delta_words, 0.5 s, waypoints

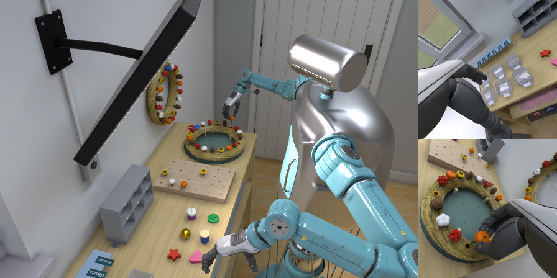R 113 933 1603, 0 100 0, -83 0 -55, 19, tips 15 29 124, 24 63 125, 6 63 125. L 50 753 546, 0 100 0, 100 0 -7, 96, tips 15 12 123, 21 -106 124, 4 -106 125. Base. Camera 1026, 0 56 83, 100 1 0

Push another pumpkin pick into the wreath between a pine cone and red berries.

R left 1 down 16 away 1 tipaway 0 close 15t502522492i498490497m500488495 L right 0 B500500500
